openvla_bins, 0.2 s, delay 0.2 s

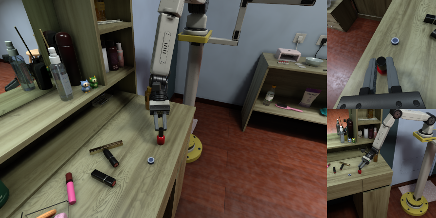R -9 60 558, 7 88 -47, -99 3 -10, 16. Camera 425, 3 -83 -56

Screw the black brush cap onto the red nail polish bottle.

127 127 113 128 130 129 0
